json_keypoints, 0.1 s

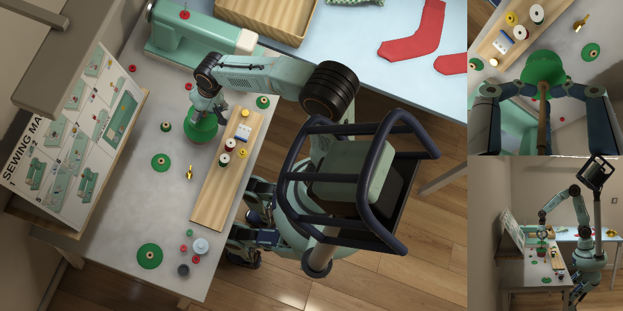R 352 -73 174, 1 0 -100, 94 34 0, 22, tips 0 -22 132, 15 8 132, -16 9 132. Base. Camera 233 579 1637, -1 -36 -93, -93 -35 14
{"arm": {"points": [351.3, -73.3, 294.3, 332.2, -80.6, 174.2, 371.7, -66.4, 174.4], "thumb": [0.0, -22.2, 132.1], "index": [14.9, 8.3, 132.3], "middle": [-15.6, 8.6, 132.3]}, "base": [0.0, 0.0, 0.000]}

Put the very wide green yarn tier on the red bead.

{"arm": {"points": [351.4, -73.3, 309.9, 319.6, -85.1, 189.8, 384.5, -61.8, 190.1], "thumb": [0.0, -32.4, 133.2], "index": [28.0, 15.9, 132.3], "middle": [-28.0, 15.8, 132.4]}}
